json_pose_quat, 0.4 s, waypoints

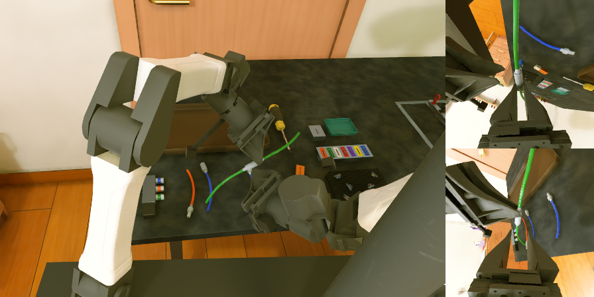R 310 4 136, 72 55 -42, -18 -45 -88, 32. L 360 4 141, -18 -72 -67, 89 17 -42, 12. Camera -144 144 701, 69 -8 -72, -5 -100 6
{"right": {"position": [0.310, 0.004, 0.136], "rotation": [0.447, -0.797, 0.278, -0.297], "gripper": 0.032}, "left": {"position": [0.360, 0.004, 0.141], "rotation": [0.144, 0.522, 0.752, -0.376], "gripper": 0.012}}

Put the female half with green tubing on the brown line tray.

{"right": {"position": [0.289, -0.019, 0.141], "rotation": [0.358, -0.850, 0.297, -0.247], "gripper": 0.038}, "left": {"position": [0.432, 0.030, 0.121], "rotation": [0.164, 0.585, 0.746, -0.273], "gripper": 0.007}}
